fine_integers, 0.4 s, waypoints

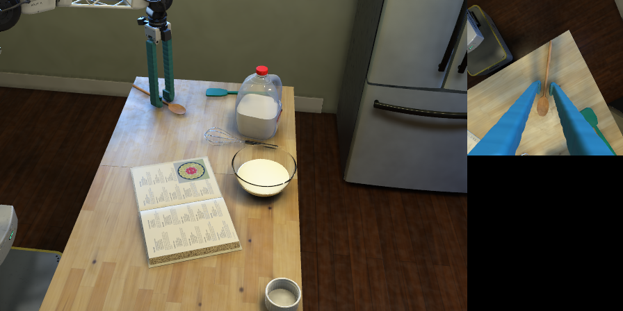R 715 538 25, 0 0 -100, 57 82 0, 32. Camera 1120 -1105 1128, -6 77 -64, 99 10 3
71493,53846,2500,9388,29980,1,3238

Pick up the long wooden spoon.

71536,53807,2469,9385,29971,12,49
